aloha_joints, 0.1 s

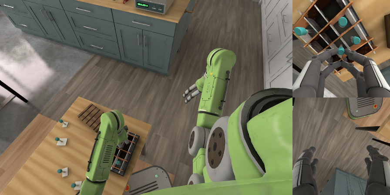R joints 36 -27 81 62 114 155 -1, 384 -414 973, 0 0 -100, 19 98 0, 126, tips 18 -74 147, 18 74 147, -18 74 147, -18 -74 147. L joints -32 -14 20 103 128 138 -10, 345 31 828, 0 0 -100, 98 18 0, 13, tips 18 14 146, 18 -15 147, -18 -7 144, -18 6 144. Torso joints 761. Base. Camera 98 -24 1594, 51 -17 -84, -32 -95 0
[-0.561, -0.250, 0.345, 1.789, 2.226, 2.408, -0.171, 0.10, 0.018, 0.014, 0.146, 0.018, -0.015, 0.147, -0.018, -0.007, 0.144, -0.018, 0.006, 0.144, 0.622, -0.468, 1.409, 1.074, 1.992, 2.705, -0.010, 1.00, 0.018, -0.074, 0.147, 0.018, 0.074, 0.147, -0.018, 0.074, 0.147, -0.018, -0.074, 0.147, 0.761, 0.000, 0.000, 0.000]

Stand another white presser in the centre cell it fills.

[-0.562, -0.250, 0.340, 1.789, 2.231, 2.401, -0.165, 0.12, 0.018, 0.016, 0.146, 0.018, -0.016, 0.147, -0.018, -0.007, 0.143, -0.018, 0.008, 0.144, 0.621, -0.466, 1.408, 1.072, 1.992, 2.705, -0.010, 1.00, 0.018, -0.074, 0.147, 0.018, 0.074, 0.147, -0.018, 0.074, 0.147, -0.018, -0.074, 0.147, 0.761, 0.000, 0.000, -0.001]
